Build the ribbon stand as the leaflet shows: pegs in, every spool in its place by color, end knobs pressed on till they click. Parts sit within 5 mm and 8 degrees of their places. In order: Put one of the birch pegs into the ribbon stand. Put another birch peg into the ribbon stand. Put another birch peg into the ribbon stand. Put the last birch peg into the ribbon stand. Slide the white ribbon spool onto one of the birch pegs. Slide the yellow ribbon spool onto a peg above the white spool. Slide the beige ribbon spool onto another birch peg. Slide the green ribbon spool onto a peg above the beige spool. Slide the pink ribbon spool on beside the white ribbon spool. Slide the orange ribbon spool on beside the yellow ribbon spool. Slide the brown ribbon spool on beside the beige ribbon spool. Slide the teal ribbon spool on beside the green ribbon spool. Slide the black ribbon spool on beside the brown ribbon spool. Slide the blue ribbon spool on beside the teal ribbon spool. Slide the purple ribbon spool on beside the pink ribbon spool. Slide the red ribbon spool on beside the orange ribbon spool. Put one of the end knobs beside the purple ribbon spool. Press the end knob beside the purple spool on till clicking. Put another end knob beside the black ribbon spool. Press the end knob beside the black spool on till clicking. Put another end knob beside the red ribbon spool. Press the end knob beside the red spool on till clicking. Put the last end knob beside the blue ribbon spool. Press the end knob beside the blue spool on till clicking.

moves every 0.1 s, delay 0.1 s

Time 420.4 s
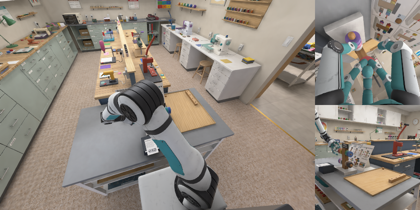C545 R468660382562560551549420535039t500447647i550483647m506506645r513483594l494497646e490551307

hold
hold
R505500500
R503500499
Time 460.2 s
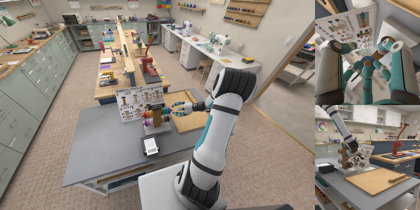C545 R533661399417546530465498406050t500447647i550483647m514519647r513483594l476492647e559550324

Rm496495500l506502500
hold
Rm496495500l506502500
Rm496495500l506502500
Rm496495500l506502500
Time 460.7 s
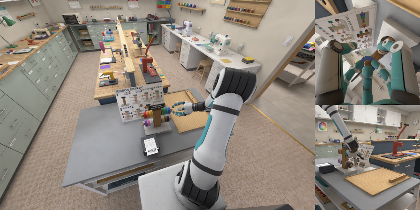C545 R533661399417546530465498406046t500447647i550483647m511515647r513483594l481494647e559550324

Rm496495500l506502500
Rm496495500l506502500
Rm497495499l506502499
hold
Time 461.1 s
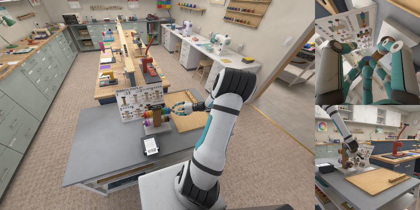C545 R533661399417546530465498406041t500447647i550483647m506509648r513483594l489497648e559550324

Rm499498499
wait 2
R499499498
R498499497
R496499496
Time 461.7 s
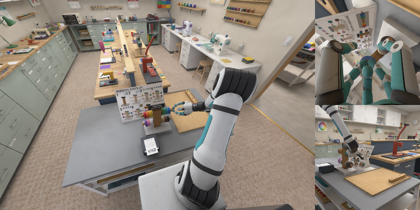C545 R532661399417546530465498406039t500447647i550483647m505507647r513483594l492498646e559550324

R495499497
R494499497
R493499497m499501500l500501501
R493499497m497503500l498503501
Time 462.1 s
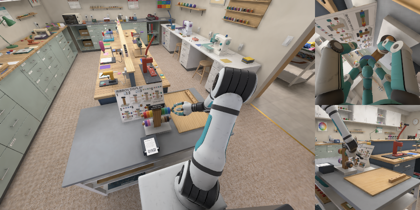C545 R531661398417547531465498407039t500447647i550483647m506505646r513483594l494495646e558550323

R494498497m495505500l497506502
Rm493508501l495509502
Rm494509502l494509502
Rm494510503l493509501
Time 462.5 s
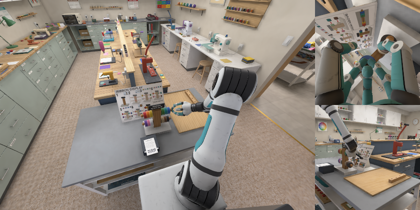C545 R530660398417547531464498407038t500447647i550483647m506505646r513483594l494495647e557549323

hold
hold
hold
R496500498
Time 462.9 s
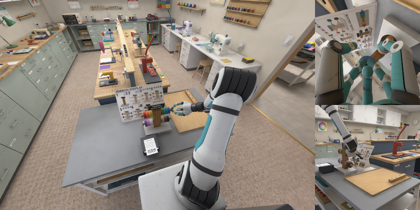C545 R530660398417547531464498407038t500447647i550483647m503507647r513483594l491497647e557549323

R499500499
R501499499
R502499499
R503499499m505496499l504498498
